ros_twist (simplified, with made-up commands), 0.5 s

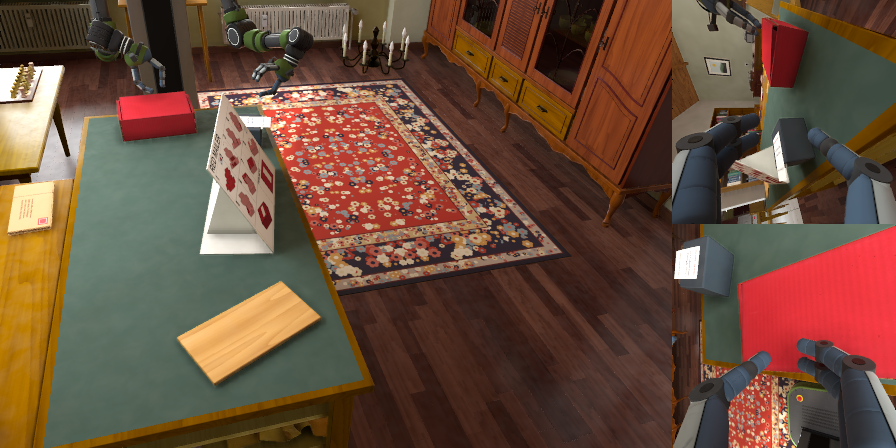R 577 -78 132, 34 38 -86, 4 -92 -39, 28, tips 0 -23 145, 12 22 147, -12 22 147. L 611 287 119, 38 -87 -31, -12 28 -95, 53, tips 0 35 145, 12 -35 146, -12 -34 146. Base. Camera 2459 -90 942, -74 29 -61, 32 95 6

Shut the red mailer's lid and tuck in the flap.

right_twist: {linear: {x: 0.006, y: 0.001, z: -0.025}, angular: {x: 0.00, y: 0.00, z: 0.00}}
right_gripper: {position: 0.028}
right_thumb: {thumb_x: 0.000, thumb_y: 0.000, thumb_z: 0.000}
right_index: {index_x: 0.000, index_y: 0.000, index_z: 0.000}
right_middle: {middle_x: 0.000, middle_y: 0.000, middle_z: 0.000}
left_twist: {linear: {x: 0.000, y: 0.000, z: 0.000}, angular: {x: 0.00, y: 0.00, z: 0.00}}
left_gripper: {position: 0.053}
left_thumb: {thumb_x: 0.000, thumb_y: 0.000, thumb_z: 0.000}
left_index: {index_x: 0.000, index_y: 0.000, index_z: 0.000}
left_middle: {middle_x: 0.000, middle_y: 0.000, middle_z: 0.000}
cmd_vel: {linear: {x: 0.000, y: 0.000}, angular: {z: 0.000}}
